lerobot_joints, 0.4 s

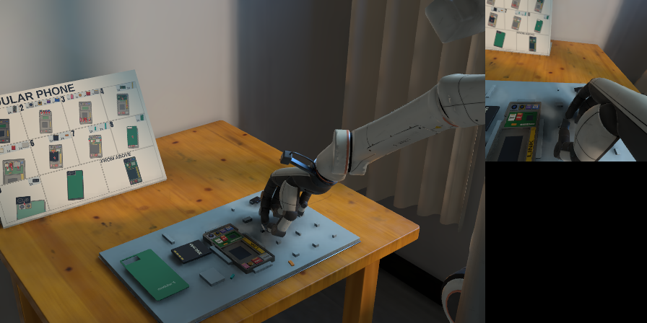R joints -12 -7 136 29 15 -4, 529 179 768, 1 42 -91, 99 -15 -6, 10, tips 25 44 154, 25 90 157, 9 62 105, -14 57 94, -30 55 84. Torso joints 283. Camera -494 671 1511, 82 -35 -45, -39 -92 0
{"j1.pos": -11.9, "j2.pos": -7.3, "j3.pos": 135.9, "j4.pos": 28.7, "j5.pos": 15.2, "j6.pos": -3.7, "grip.pos": 8, "thumb_x.pos": 24.6, "thumb_y.pos": 43.8, "thumb_z.pos": 154.4, "index_x.pos": 24.7, "index_y.pos": 89.6, "index_z.pos": 156.8, "middle_x.pos": 8.8, "middle_y.pos": 61.6, "middle_z.pos": 105.2, "ring_x.pos": -13.8, "ring_y.pos": 57.1, "ring_z.pos": 93.9, "little_x.pos": -30.2, "little_y.pos": 55.5, "little_z.pos": 84.4, "t1.pos": 283.4}

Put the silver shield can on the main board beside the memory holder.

{"j1.pos": -12.2, "j2.pos": -7.1, "j3.pos": 136.3, "j4.pos": 29.8, "j5.pos": 14.3, "j6.pos": -4.0, "grip.pos": 8, "thumb_x.pos": 23.8, "thumb_y.pos": 43.8, "thumb_z.pos": 154.4, "index_x.pos": 24.6, "index_y.pos": 89.6, "index_z.pos": 156.7, "middle_x.pos": 8.7, "middle_y.pos": 62.4, "middle_z.pos": 104.9, "ring_x.pos": -13.9, "ring_y.pos": 57.3, "ring_z.pos": 94.0, "little_x.pos": -30.6, "little_y.pos": 56.2, "little_z.pos": 84.1, "t1.pos": 283.4}
